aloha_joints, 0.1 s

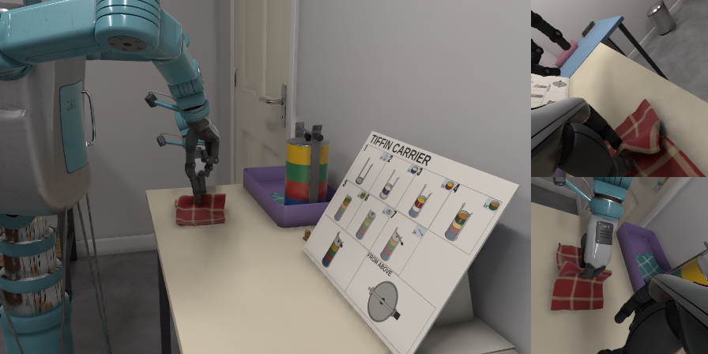R joints 112 34 -119 118 75 -45 38, 420 -83 938, -13 -16 -98, 60 77 -20, 24, tips 15 19 125, 15 74 125, 7 44 74. L joints 101 30 -134 108 56 -13 21, 412 68 822, 7 1 -100, -18 98 0, 0, tips 15 -41 122, 16 -55 123, 6 -45 63. Torso joints 309. Base. Camera 436 -1185 1232, 12 96 -27, 99 -12 2
[1.754, 0.520, -2.336, 1.892, 0.969, -0.229, 0.363, 0.00, 0.015, -0.041, 0.122, 0.016, -0.055, 0.123, 0.006, -0.045, 0.063, 1.950, 0.596, -2.073, 2.058, 1.311, -0.784, 0.661, 0.25, 0.015, 0.019, 0.125, 0.015, 0.074, 0.125, 0.007, 0.044, 0.074, 0.309, 0.000, 0.000, 0.000]

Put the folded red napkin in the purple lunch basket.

[1.778, 0.616, -2.241, 1.999, 0.932, -0.348, 0.447, 0.00, 0.017, -0.054, 0.117, 0.019, -0.043, 0.119, 0.006, -0.045, 0.063, 1.948, 0.594, -2.074, 2.056, 1.310, -0.784, 0.661, 0.26, 0.015, 0.019, 0.125, 0.015, 0.074, 0.125, 0.007, 0.044, 0.074, 0.309, 0.000, 0.000, 0.000]
